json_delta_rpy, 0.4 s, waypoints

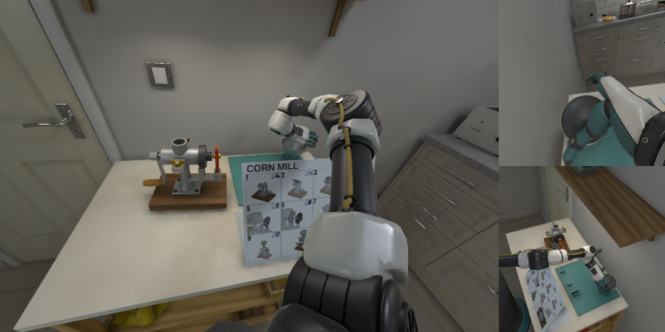R 366 -823 152, 38 -62 -69, -85 -53 0, 96, tips 15 -36 106, 21 130 107, 4 130 108, -13 131 105, -30 124 85. Base. Head -52 34. Camera 100 -76 549, 45 -64 -62, -78 -62 8

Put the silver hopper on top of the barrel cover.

{"arm": {"position": {"x": -0.7, "y": 1.0, "z": -2.1}, "thumb": {"thumb_x": -0.1, "thumb_y": 0.0, "thumb_z": 0.0}, "index": {"index_x": -0.1, "index_y": 0.1, "index_z": -0.1}, "middle": {"middle_x": -0.1, "middle_y": 0.2, "middle_z": -0.1}, "ring": {"ring_x": -0.1, "ring_y": 0.2, "ring_z": -0.1}, "little": {"little_x": -0.3, "little_y": 1.6, "little_z": -0.9}}, "base": {"forward": 0.1, "left": 0.1, "turn_left": 0.0}}
